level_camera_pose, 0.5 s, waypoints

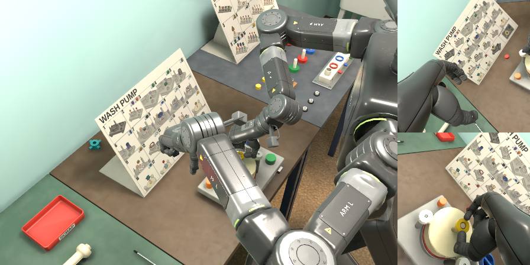R 128 961 819, 0 100 -2, -98 0 22, 12, tips 17 27 107, 17 65 108, 6 45 63, -10 43 56, -22 41 51. L -28 783 659, -1 100 0, 50 0 -86, 62, tips 15 -8 124, 24 -85 125, 7 -85 125, -10 -41 66, -22 -39 60. Base. Camera 1927, 0 72 69, 100 -1 0
R532740455500600498402500522012t500500500i500500500m500500500r500500500l500500500 L493696415499600500550500414062t500500500i500500500m500500500r500500500l500500500 B500500500

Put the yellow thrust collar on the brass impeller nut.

R532748455500600498402500522000t501504497i501493497r500499500l501499501
